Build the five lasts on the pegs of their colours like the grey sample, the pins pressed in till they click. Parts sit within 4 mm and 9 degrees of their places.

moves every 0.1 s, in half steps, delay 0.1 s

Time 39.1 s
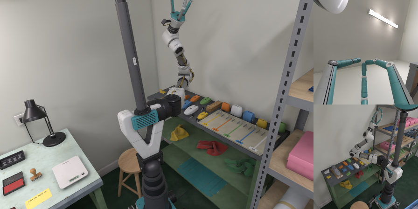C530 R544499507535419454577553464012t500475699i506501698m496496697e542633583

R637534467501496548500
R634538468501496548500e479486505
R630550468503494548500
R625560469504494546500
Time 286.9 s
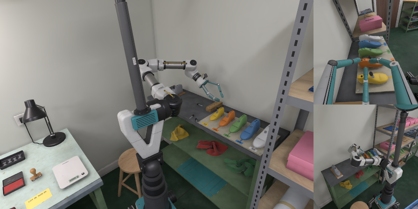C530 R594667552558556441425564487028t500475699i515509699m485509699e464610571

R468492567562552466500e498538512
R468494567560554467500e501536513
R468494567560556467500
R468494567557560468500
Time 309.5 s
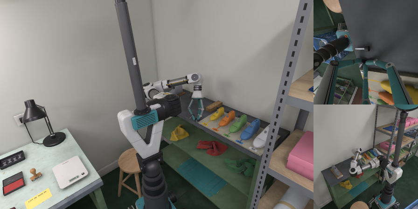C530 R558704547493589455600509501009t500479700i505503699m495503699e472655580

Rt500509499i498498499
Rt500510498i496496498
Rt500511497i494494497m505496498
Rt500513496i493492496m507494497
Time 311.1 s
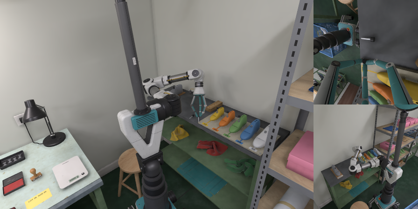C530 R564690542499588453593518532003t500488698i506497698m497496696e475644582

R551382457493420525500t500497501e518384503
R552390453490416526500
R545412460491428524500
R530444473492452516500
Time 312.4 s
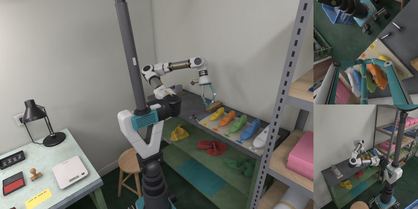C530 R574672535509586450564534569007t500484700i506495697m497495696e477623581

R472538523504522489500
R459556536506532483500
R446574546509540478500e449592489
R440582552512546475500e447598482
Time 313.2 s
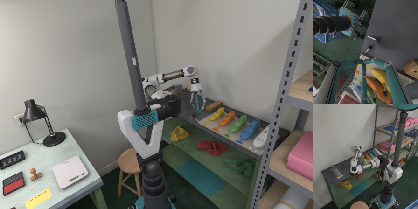C530 R559693549508588453591512539007t500484700i506495697m497495696e464647577

R480526514
R490512505
R496504500
R498500499502502501500
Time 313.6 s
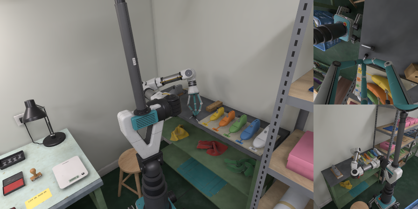C530 R558696551508589454593509534007t500484700i506495697m497495696e461651575

hold
hold
hold
hold
Rt500487500i497507501m500507502
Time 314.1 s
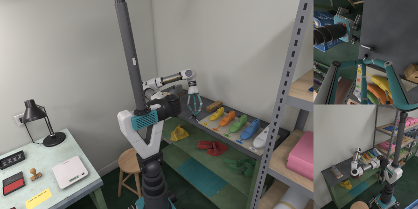C530 R557696551508589455594509534007t500484700i506495697m497495696e462650575

hold
hold
hold
hold
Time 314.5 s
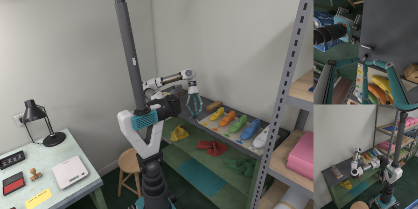C530 R557696551508589455594509534014t500471700i505502699m495501698e462650575

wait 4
R499500497
R501506498
R501516498
R501526498
R501532498
R499532497
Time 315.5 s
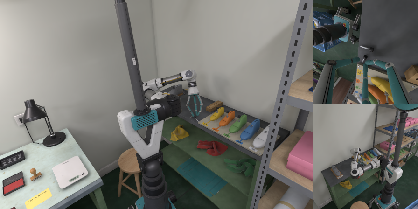C530 R558699551508589455594509534014t500471700i505502699m495501698e462653575

R497526497
R497516497
hold
R499502497
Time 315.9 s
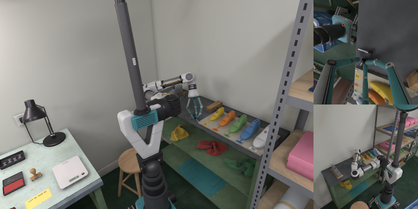C530 R557703551508589455594509534014t500471700i505502699m495501698e461656574

hold
hold
hold
hold
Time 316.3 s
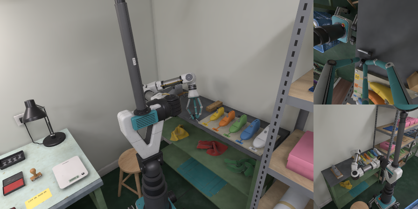C530 R557704551508589455594509534014t500471700i505502699m495501698e461656574

R499500497
hold
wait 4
Rt500507500
hold
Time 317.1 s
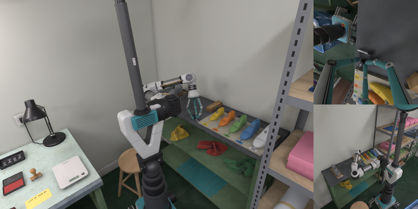C530 R557704551508589455594509534014t500471700i505502699m495501698e461656574

Rt500507500
Rt500507500
Rt500507500
Rt500507500i498499499
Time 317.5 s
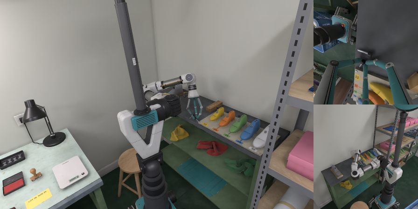C530 R557704551508589455594509534009t500479701i505503699m495503699e461656574

Rt500509499
Rt500511498
Rt500513496i497497498m504497498
Ri495494497m506494497
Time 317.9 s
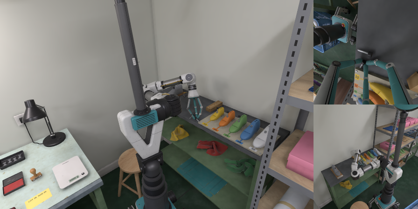C530 R557704551508589455594509534009t500482701i505505699m495504699e461656574

Ri494491496m508492496
Rt500512496i492488495m508490495
Ri493487495m508488495
Ri493486495m507488495
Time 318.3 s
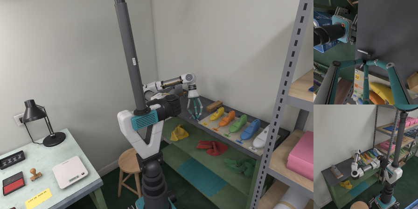C530 R557704551508589455594509534007t500482700i505504699m496503698e461656574

R501496498
R502488494500496500500
R508478490497488503500
R515458482495478507500
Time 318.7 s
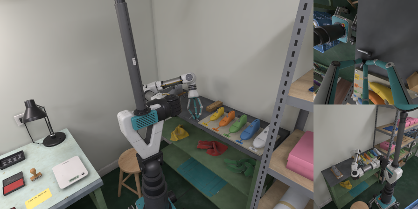C530 R558703551508589455593509535007t500481701i505502699m496502698e461655574

R524438477492466510500e515450512
R536414469490452515500
R545398460487440518500
R551386455483430523500t500505499
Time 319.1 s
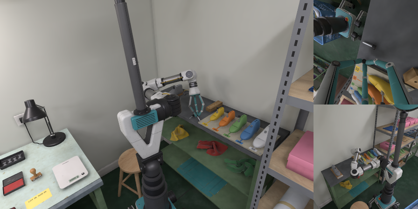C530 R563692547512587453582518554007t500481700i506502699m496497696e463646576

R555382452480426524500t500508498e526392510
R555388450477422528500t500512496
R557402447477420528500t500513496m506497498
R559422447474420529500
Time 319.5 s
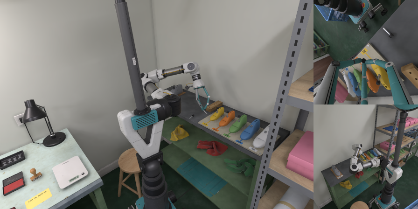C530 R571676541519585451555532577009t500480701i507500699m497496696e467629577

R559442447472422530500t500513496i491490495e522416493
R560464448467422530500e524424492
R560480448467424530500e525426490
R560492448464424531500
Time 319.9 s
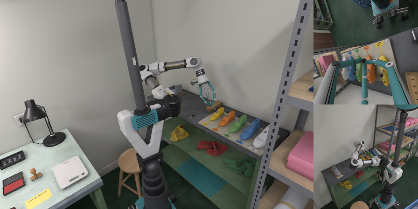C530 R581668533527581448513550585008t500480701i507501699m497496696e470615576

R560496450464426531500
R558500449462426533500
R558500449461428534500
R559500447459428534500e547428484
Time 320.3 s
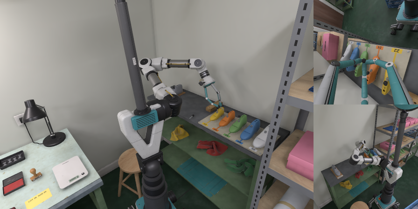C530 R591667525535576445471564571008t500480700i507501699m497497696e475604574

R560500448459430536500
R560500448457430535500
R560500450455432534500
R560504450454432536500
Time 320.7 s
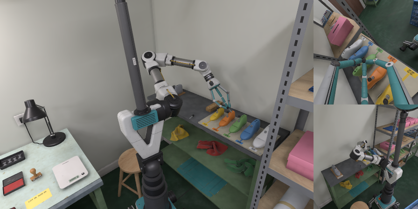C530 R601667517542571443437568538008t500480700i507501699m497497696e483592571

R558508449452434535500
R559514447450436536500
R559520447450438536500
R560528450447440538500
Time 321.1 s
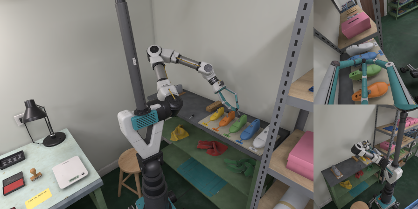C530 R612668508550564441417555490008t500480700i507501699m497497696e494584568

R560532450447442538500
R560532450445444537500
R556528453448448536500
R551522457452454531500
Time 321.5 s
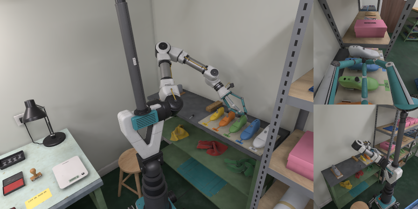C530 R622673501556557440417529452008t500480700i507501699m497497696e508582568

R542516463460462527500
R530510471469472520500
R519506477479480516500
R510502485488488508500
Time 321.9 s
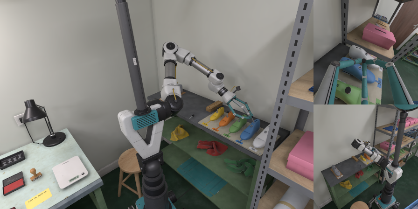C530 R628675497559553439425510435008t500480700i507501699m497497696e517584570

R505500491
hold
hold
hold
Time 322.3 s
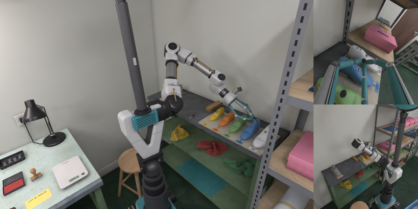C530 R629676496560552440427505432008t500480700i507501699m497497696e518584569

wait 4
R499496497506504500500
R501494498515510501500
R503492499528522504500
R504490500540532507500
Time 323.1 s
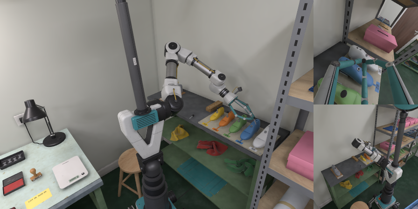C530 R629676496558555440425507434008t500480700i507501699m497497696e519580566

R506488500548544510500
R507486498553550512500
R507486498553556514500
R507488498550560515500e570476450
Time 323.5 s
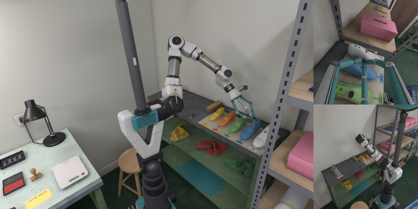C530 R629675496542572445412517456008t500480700i507501699m497497696e527568553

R507490498544562515500e570508486
R508490501537560514500e570534514
R507492503529548513500e560540523
R506494500522536510500e550538521
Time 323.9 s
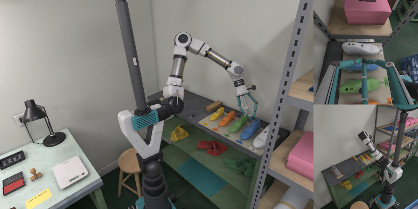C530 R628675497518586453402516491008t500480700i507501699m497497696e537570551

hold
R499496497
hold
hold
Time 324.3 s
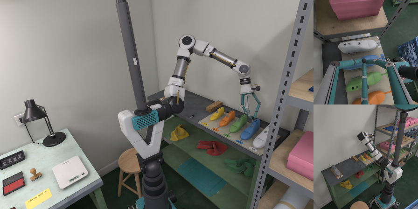C530 R628675498510590458401513504008t500480700i507501699m497497696e540572553

hold
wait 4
R501500498e511514511
R501504496e513520516
R503508497e516524521
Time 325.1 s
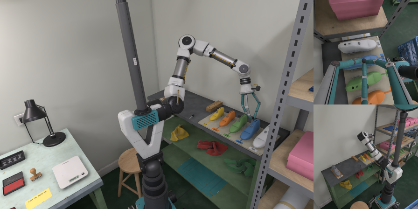C530 R629675498510590458401513504008t500480700i507501699m497497696e540573553

R503512497e516526521
R503512499e515522516
R501512498
R501510498
